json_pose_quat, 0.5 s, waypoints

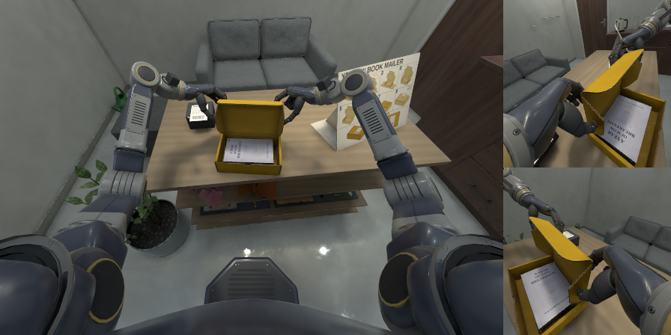R 607 -102 173, -10 53 -84, 84 49 21, 47, tips 13 15 124, 23 77 125, 6 78 125, -10 40 66, -21 39 60. L 618 110 174, -16 -52 -84, -77 60 -22, 47, tips 13 -16 124, 21 -78 125, 4 -78 125, -13 -77 121, -27 -79 109. Base. Head 0 54. Camera 108 0 553, 58 0 -82, 0 -100 0
{"right": {"position": [0.607, -0.102, 0.173], "rotation": [0.176, -0.453, -0.846, -0.220], "gripper": 0.047, "thumb": [0.013, 0.015, 0.124], "index": [0.023, 0.077, 0.125], "middle": [0.006, 0.078, 0.125], "ring": [-0.010, 0.040, 0.066], "little": [-0.021, 0.039, 0.060]}, "left": {"position": [0.618, 0.110, 0.174], "rotation": [0.187, 0.398, -0.873, 0.210], "gripper": 0.047, "thumb": [0.013, -0.016, 0.124], "index": [0.021, -0.078, 0.125], "middle": [0.004, -0.078, 0.125], "ring": [-0.013, -0.077, 0.121], "little": [-0.027, -0.079, 0.109]}, "base": [0.000, 0.000, 0.000], "head": [0.000, 0.951]}

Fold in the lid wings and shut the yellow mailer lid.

{"right": {"position": [0.590, -0.096, 0.173], "rotation": [0.160, -0.449, -0.849, -0.227], "gripper": 0.000, "thumb": [0.017, 0.047, 0.118], "index": [0.022, 0.058, 0.122], "middle": [0.006, 0.059, 0.121], "ring": [-0.010, 0.040, 0.060], "little": [-0.021, 0.039, 0.055]}, "left": {"position": [0.589, 0.107, 0.166], "rotation": [0.157, 0.387, -0.880, 0.226], "gripper": 0.000, "thumb": [0.016, -0.050, 0.117], "index": [0.020, -0.056, 0.121], "middle": [0.004, -0.064, 0.123], "ring": [-0.013, -0.068, 0.121], "little": [-0.027, -0.071, 0.109]}}
